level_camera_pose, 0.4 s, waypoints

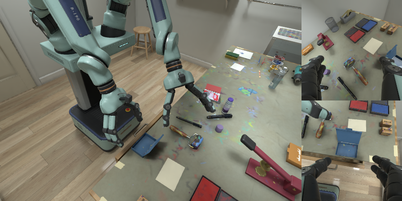R -67 510 382, 36 90 -24, -52 -2 -85, 118, tips 0 -71 177, 15 69 178, -15 69 178. L 162 451 413, 33 74 -59, -94 21 -25, 152, tips 0 92 177, 15 -91 178, -15 -91 178. Camera 1371, 3 68 73, 100 -4 0
R483628345536590476448498415118t500500500i500500500m500500500 L541613353533574441406521475152t500500500i500500500m500500500

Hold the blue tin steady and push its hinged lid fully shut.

R490631347532593480447500415119 L540616345537576447407525471152
